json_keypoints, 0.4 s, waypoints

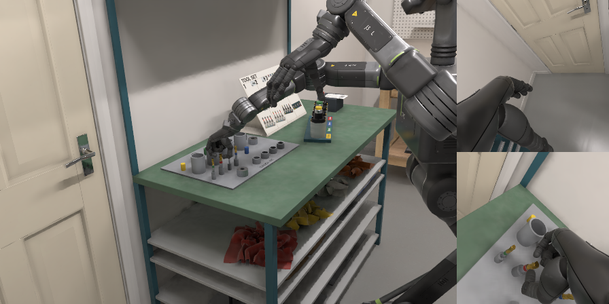R 674 -188 70, 0 0 -100, 92 -39 0, 12, tips 17 28 107, 17 67 108, 6 43 74, -10 40 66, -22 39 60. L 407 294 422, 0 0 -100, -97 -25 0, 96, tips 15 12 123, 21 -106 124, 4 -106 125, -13 -107 122, -28 -104 102. Base. Camera 437 1245 668, 13 -92 -37, -99 -12 -5
{"right": {"points": [674.5, -187.7, 190.1, 659.5, -181.5, 70.1, 689.4, -193.9, 70.1], "thumb": [17.1, 27.6, 106.6], "index": [17.3, 66.6, 107.6], "middle": [6.3, 43.3, 73.9], "ring": [-9.9, 40.1, 66.1], "little": [-21.6, 39.2, 59.7]}, "left": {"points": [407.3, 293.5, 541.6, 351.1, 279.3, 421.6, 463.5, 308.0, 421.7], "thumb": [15.1, 12.0, 123.1], "index": [21.1, -105.7, 124.2], "middle": [4.0, -106.2, 125.3], "ring": [-12.5, -106.9, 121.5], "little": [-28.1, -104.4, 102.2]}, "base": [0.0, 0.0, 0.000]}

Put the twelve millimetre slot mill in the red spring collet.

{"right": {"points": [673.2, -189.2, 191.0, 659.9, -183.7, 71.0, 686.3, -194.7, 71.0], "thumb": [17.1, 31.2, 106.7], "index": [17.3, 63.1, 107.6], "middle": [6.3, 43.4, 74.0], "ring": [-9.9, 40.1, 66.2], "little": [-21.4, 39.3, 59.8]}, "left": {"points": [407.1, 293.2, 541.7, 350.9, 279.1, 421.7, 463.3, 307.8, 421.8]}}
